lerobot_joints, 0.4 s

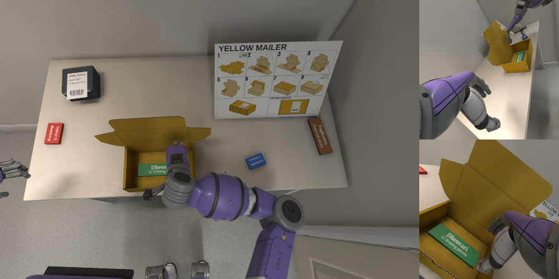R joints 90 34 -62 123 36 -97 66, 505 -57 935, 4 1 -100, 100 8 4, 72, tips 15 3 125, 21 90 126, 4 90 125, -12 91 122. L joints 42 68 16 99 97 -86 -36, 456 402 999, 7 -6 -100, -70 71 -9, 60, tips 15 -10 124, 21 -84 125, 4 -84 125, -12 -85 122. Torso joints 388. Base. Camera 315 -144 1721, 32 -3 -95, -6 -100 1
{"right_j1.pos": 90.4, "right_j2.pos": 33.7, "right_j3.pos": -62.3, "right_j4.pos": 122.7, "right_j5.pos": 36.1, "right_j6.pos": -97.4, "right_j7.pos": 65.9, "right_grip.pos": 75, "right_thumb_x.pos": 15.4, "right_thumb_y.pos": 3.4, "right_thumb_z.pos": 124.6, "right_index_x.pos": 21.5, "right_index_y.pos": 90.1, "right_index_z.pos": 125.7, "right_middle_x.pos": 4.3, "right_middle_y.pos": 89.8, "right_middle_z.pos": 125.4, "right_ring_x.pos": -12.4, "right_ring_y.pos": 90.6, "right_ring_z.pos": 121.6, "left_j1.pos": 41.6, "left_j2.pos": 67.7, "left_j3.pos": 15.8, "left_j4.pos": 99.4, "left_j5.pos": 96.5, "left_j6.pos": -86.4, "left_j7.pos": -35.6, "left_grip.pos": 62, "left_thumb_x.pos": 14.7, "left_thumb_y.pos": -9.6, "left_thumb_z.pos": 124.1, "left_index_x.pos": 21.0, "left_index_y.pos": -84.0, "left_index_z.pos": 125.5, "left_middle_x.pos": 3.8, "left_middle_y.pos": -84.2, "left_middle_z.pos": 125.1, "left_ring_x.pos": -12.4, "left_ring_y.pos": -84.7, "left_ring_z.pos": 121.7, "t1.pos": 388.3, "forward.pos": 0.0, "left.pos": 0.0, "turn_left.pos": 0.0}

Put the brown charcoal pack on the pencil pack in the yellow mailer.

{"right_j1.pos": 85.3, "right_j2.pos": 54.6, "right_j3.pos": -56.0, "right_j4.pos": 129.2, "right_j5.pos": 43.4, "right_j6.pos": -82.3, "right_j7.pos": 55.4, "right_grip.pos": 75, "right_thumb_x.pos": 15.5, "right_thumb_y.pos": 3.2, "right_thumb_z.pos": 124.5, "right_index_x.pos": 21.4, "right_index_y.pos": 90.3, "right_index_z.pos": 125.6, "right_middle_x.pos": 4.3, "right_middle_y.pos": 90.0, "right_middle_z.pos": 125.4, "right_ring_x.pos": -12.4, "right_ring_y.pos": 90.8, "right_ring_z.pos": 121.6, "left_j1.pos": 41.7, "left_j2.pos": 67.8, "left_j3.pos": 15.6, "left_j4.pos": 99.4, "left_j5.pos": 96.4, "left_j6.pos": -86.3, "left_j7.pos": -35.5, "left_grip.pos": 62, "left_thumb_x.pos": 14.8, "left_thumb_y.pos": -9.4, "left_thumb_z.pos": 124.1, "left_index_x.pos": 21.0, "left_index_y.pos": -84.1, "left_index_z.pos": 125.5, "left_middle_x.pos": 3.8, "left_middle_y.pos": -84.4, "left_middle_z.pos": 125.1, "left_ring_x.pos": -12.4, "left_ring_y.pos": -84.9, "left_ring_z.pos": 121.7, "t1.pos": 388.5, "forward.pos": 0.0, "left.pos": 0.0, "turn_left.pos": 0.0}
